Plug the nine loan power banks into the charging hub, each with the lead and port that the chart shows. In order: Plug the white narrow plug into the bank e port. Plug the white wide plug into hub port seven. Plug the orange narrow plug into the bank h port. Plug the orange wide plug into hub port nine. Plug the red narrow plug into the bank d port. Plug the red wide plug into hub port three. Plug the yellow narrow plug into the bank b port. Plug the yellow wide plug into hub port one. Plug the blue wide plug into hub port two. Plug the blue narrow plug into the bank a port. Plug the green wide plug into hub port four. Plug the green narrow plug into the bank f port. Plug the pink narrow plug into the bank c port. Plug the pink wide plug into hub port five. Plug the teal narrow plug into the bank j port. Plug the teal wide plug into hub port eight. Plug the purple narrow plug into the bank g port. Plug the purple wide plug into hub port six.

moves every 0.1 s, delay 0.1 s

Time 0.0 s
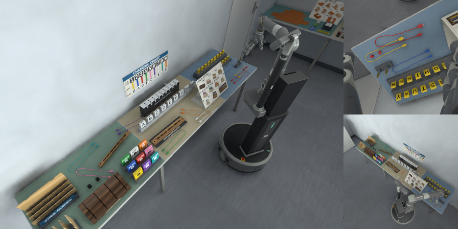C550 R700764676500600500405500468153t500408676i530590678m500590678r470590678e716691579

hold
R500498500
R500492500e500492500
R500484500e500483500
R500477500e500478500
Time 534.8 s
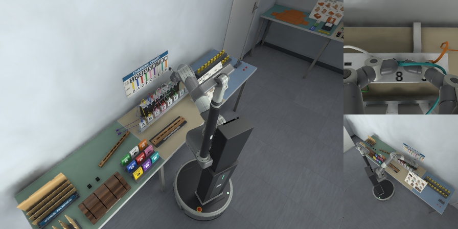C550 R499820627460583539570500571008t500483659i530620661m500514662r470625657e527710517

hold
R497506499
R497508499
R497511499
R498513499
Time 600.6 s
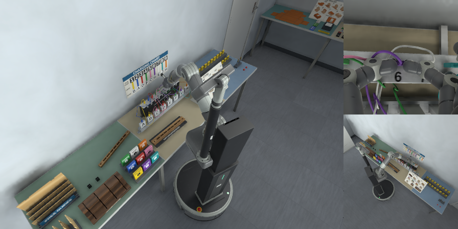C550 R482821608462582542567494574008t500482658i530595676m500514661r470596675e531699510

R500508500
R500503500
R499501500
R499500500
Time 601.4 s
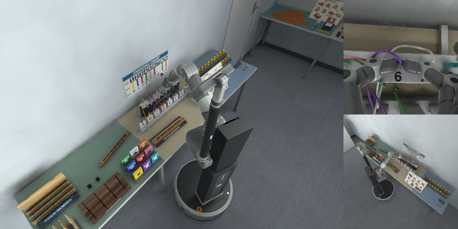C550 R482820608462583541567494574008t500483659i530595676m500514661r470596675e531698509

Rt500513492m500480487
Ri500500499m500479487r500499501
Rt500510494i500508496m500485490r500507497
R500502500t500502497i500520489m500496495r500513493
Rt500497499i500528482m500504498r500522487
Ri500523484m500505499r500520487
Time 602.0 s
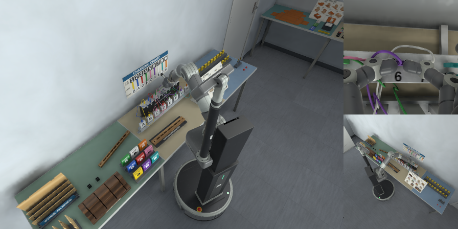C550 R482820608462583541567494574008t500483659i530602673m500514661r470601673e531698509

R499499500t500496500m500505500r500515488
R499498500r500508493
R499498500t500496500m500501500
Rr500503497
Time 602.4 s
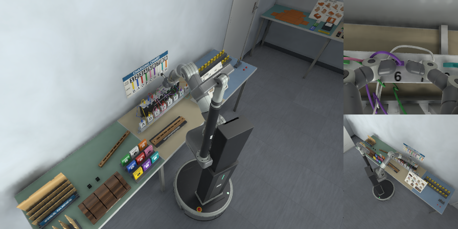C550 R482820608462583541567494574015t500481657i530624657m500518660r470620662e531698509

R499499500t500497501r500505496
hold
Rr500503497
Rr500504496
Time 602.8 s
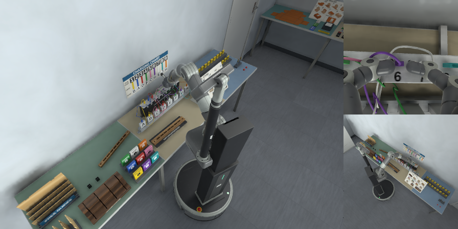C550 R482820608462583541567494574017t500479657i530624657m500519660r470621660e531698509

hold
Rr500503497
Rt500499501
hold
Rr500503497
Rr500503497
R501498498t500492501m500506500
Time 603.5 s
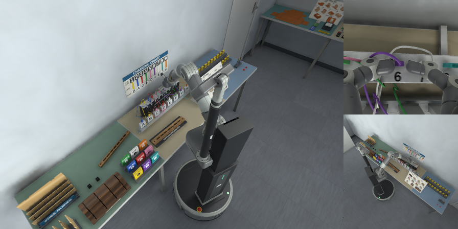C550 R482820608462583541567494574017t500479658i530624657m500519660r470619662e531698509

R505493493t500482501m500514500r500503497
R511487487t500476503m500517503r500503497
R517480482500501500500t500483503r500503497
R521474479500501501500t500494501
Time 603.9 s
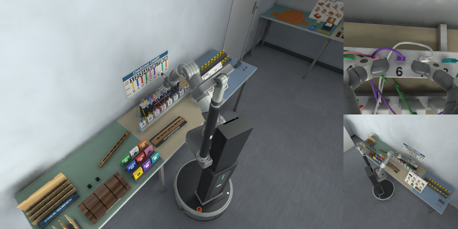C550 R484817605462583541567494574041t500466659i530624657m500530661r470617664e533694506

R523469477t500501500r500505496
R524466477499501501500t500503500r500506495
R524463478499501502500
R523461480499501502500t500502500r500505496
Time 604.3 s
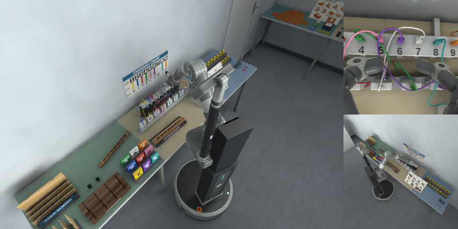C550 R494804596461582542569495573053t500460661i530624657m500536663r470618663e543682495

R522460483499501502500r500505496
R521459484499501502500r500505496
R521458484499501502500r500503497
R521459485499501502500
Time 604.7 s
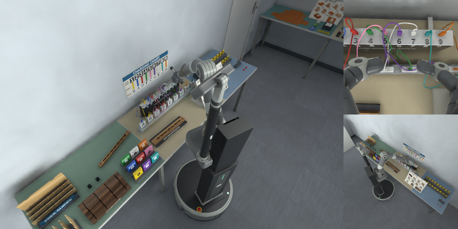C550 R503786588459580543570497571052t500461661i530624657m500536663r470622659e553673480

R519462487499501501500
R517467489499501501500
R513474491
R509482494
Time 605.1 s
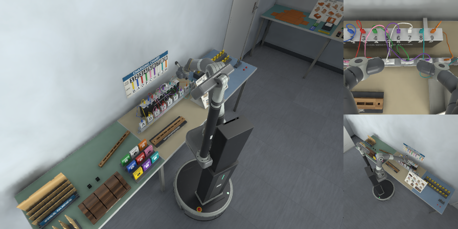C550 R511769581458579543571500570051t500462661i530624657m500536663r470624657e565668468

R505491498
hold
hold
R497507506498500498500t500506497m500494497
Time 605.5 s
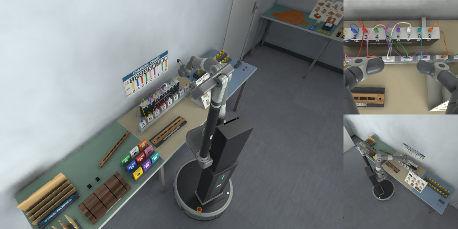C550 R514765580457580543571500570051t500462661i530624657m500536663r470624657e568667464

R493515513497499497500t500512497m500488497
R489524520495499495500
R488529524494499494500t500508499m500489499
R488532526493499493500t500508500m500495500
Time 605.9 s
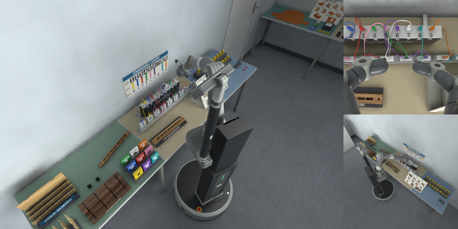C550 R511771585461584539571500571034t500470658i530624657m500527660r470624657e560669472

R487534528492498492500t500505500m500495500
R486535529492498491500t500502500m500496500
R486534529492498491500t500502500
R486534528493499492500t500503500
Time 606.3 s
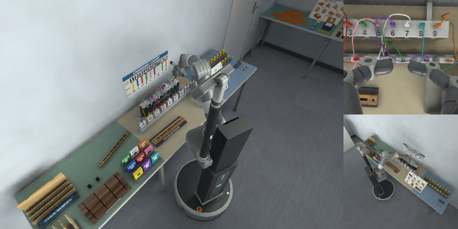C550 R506786597471592527569501573021t500476658i530624657m500520660r470624657e544680491

R486535527493499493500t500500499
R485537523494499494500t500501499i500499501m500496499r500499501
R484537520495499494500t500502500i500500499m500499500r500501500
R484534516497499495500t500502500i500499500m500497499r500499501
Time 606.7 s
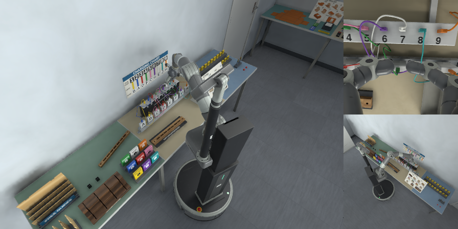C550 R500802608481597515567502574018t500477657i530625657m500518660r470624657e531697508

R485530513498499497500i500501499m500501500r500500499
R487524511t500501500
R488518511m500502501r500504497
R489511511
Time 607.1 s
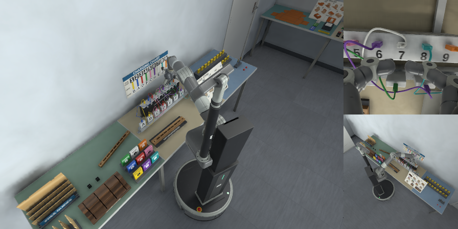C550 R493815614487599510566501575015t500479658i530625656m500517659r470621661e525712517

R489507509r500505496
R493505505r500501499
R497503502
Rt500501500
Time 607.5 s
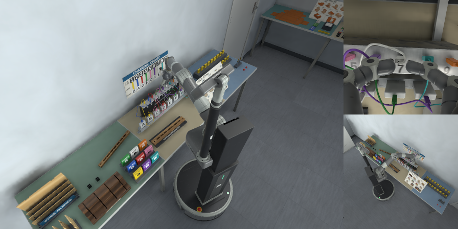C550 R489818618487599511567501574016t500479658i530625657m500518660r470626656e523718520

Rr500502498
hold
hold
hold
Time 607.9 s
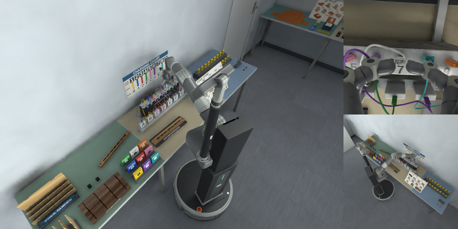C550 R489818618486598511567501575016t500480658i530625657m500518660r470622659e524718520

hold
hold
hold
hold
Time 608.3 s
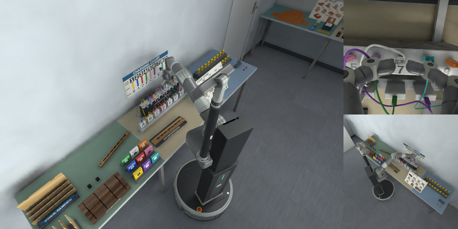C550 R489818618486598511567501575015t500480658i530625657m500518660r470622659e524718520

hold
hold
hold
hold
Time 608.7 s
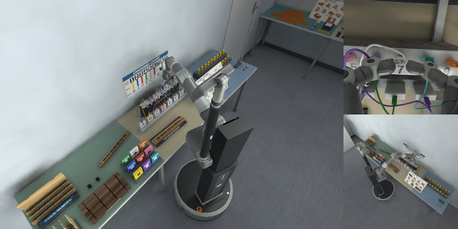C550 R489818618486598511567501575015t500480658i530625657m500518660r470622659e524718520

hold
hold
Rt500500501m500499501
R499501500t500499501m500501501
R500496499
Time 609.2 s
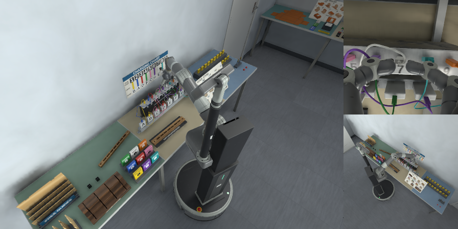C550 R489818618486598511567501574015t500480658i530625657m500518660r470622659e524718520

R500489498500500499500t500498500m500502500
R500482499499502498500
R500479500497506497500
R500484501496515496500
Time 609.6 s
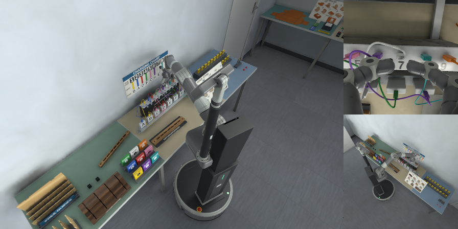C550 R489813617488599511569500573019t500478658i530625657m500520661r470622659e523716519

R500493501495523496500
R499504500495525496500
R500511500495522497500t500501500
R501516501497513499500
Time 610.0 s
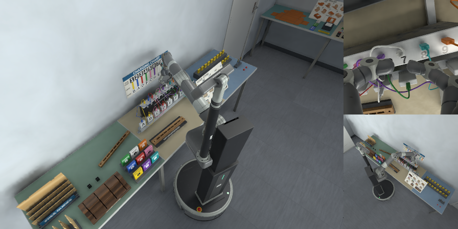C550 R489811617497600506589500546019t500478658i530625657m500520661r470622659e520722520

R501517501
R500515500
R499510500
R500506500
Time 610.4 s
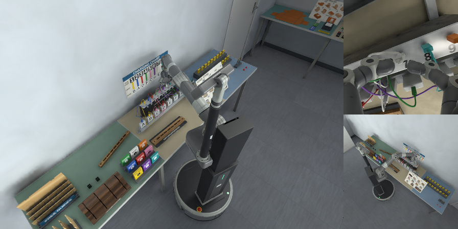C550 R489818618497600504592501539019t500478658i530625657m500520661r470622659e519727522

Rt500500499
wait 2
Rt500499500
Rt500499500m500498499r500502498
R501501500t500503499i500497503m500493497r500501499
R501502500t500503500i500499500m500496499r500502498
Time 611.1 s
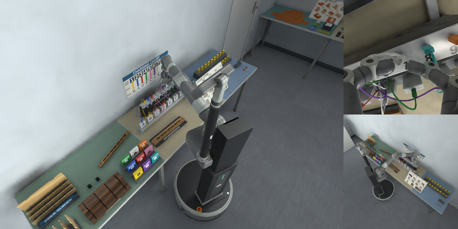C550 R489819618497600504592501540018t500478657i530625657m500520660r470622659e519728523

R501503500t500505500m500497500r500503497
R501505500t500503499i500499500m500496499r500502498
R501506500t500507496i500499501m500488494r500499501
R502506500t500499500i500505496m500499500r500504497
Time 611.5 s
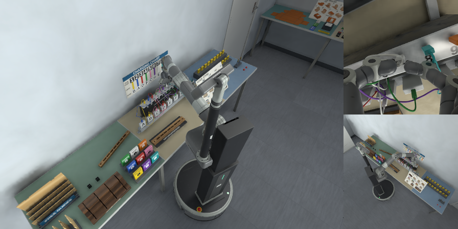C550 R490820618497600504592501540010t500482657i530620661m500515659r470621660e519728523

R502506500t500502500i500503497m500496499r500501499
R501507500t500504499i500498502m500493497r500497502
R500508501i500493506r500492506
Rt500503500i500492506r500492506
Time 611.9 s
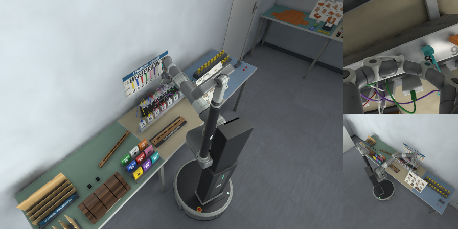C550 R490821618497600504592501540007t500484655i530619662m500514659r470619662e519728523

Ri500493505r500495503
Ri500495503m500493497r500499501
Rt500502501i500498501r500501500
hold
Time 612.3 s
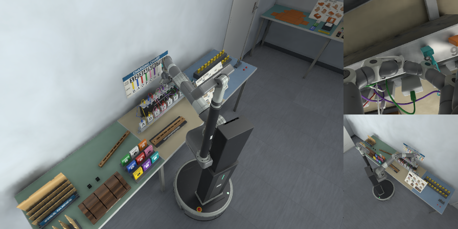C550 R490821618497600504592501540006t500484654i530608670m500514659r470606672e519729523

Rr500501499
Rt500501501i500506496m500494497r500501499
R499502500t500499502i500509494m500497499r500506496
R499497500t500496503i500517487m500503500r500512491
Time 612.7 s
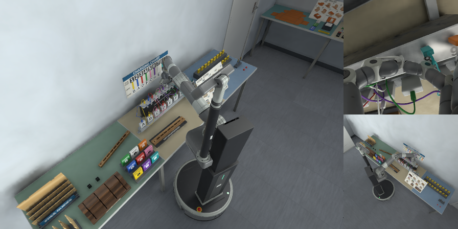C550 R491821618497600505592501540006t500484654i530604673m500514659r470608670e519729523

R499491500t500494503i500513490m500506501r500512491
R499483500t500494503m500506501r500509493
R501475501500496500500i500505496r500508493
R504472504500490500500t500498501i500506495
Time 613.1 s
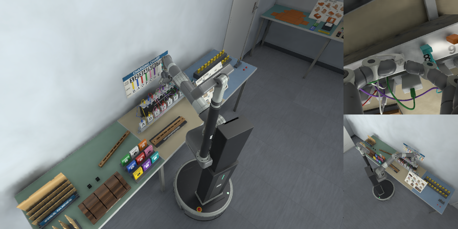C550 R490817618497600504592501540015t500480657i530614666m500518660r470620661e519727523

R508476509500478500500
R511485513500468500500
R513494517500462500500i500505496r500503497
R512502517500461500500
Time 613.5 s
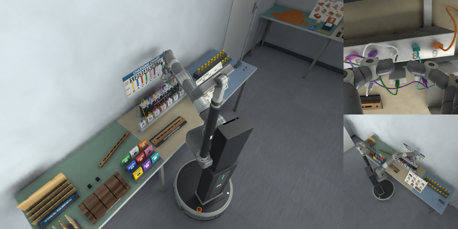C550 R493807622496600504575500566019t500478658i530615665m500520660r470623659e525725525

R509510514500465500500i500505496
R506515509500473500500i500505496
R503518504500486500500i500505496
R501518501i500505495
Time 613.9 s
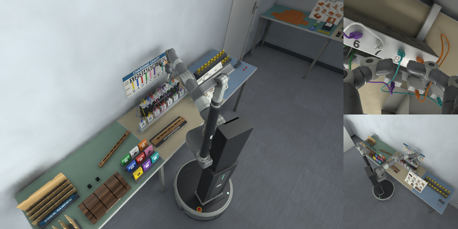C550 R497811628495600502532500595019t500478658i530620662m500520660r470623659e531733533

R500516500500500500500
R500512500
hold
hold
